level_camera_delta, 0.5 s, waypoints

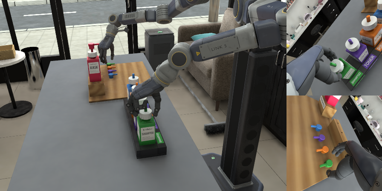R -229 570 1562, 0 100 0, -53 0 -85, 53, tips 15 13 124, 24 81 125, 6 81 125, -10 40 66, -22 39 59. L -8 477 788, 1 100 0, 98 -1 -19, 48, tips 15 -15 124, 24 -78 125, 6 -79 126, -10 -41 66, -21 -40 59. Base. Camera 627, -2 46 89, 100 3 0

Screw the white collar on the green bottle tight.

R500500500t500500500i500500500r500500499l500500500 L500500502500420500501t500500500i500500500m500500500r500500500l500500499
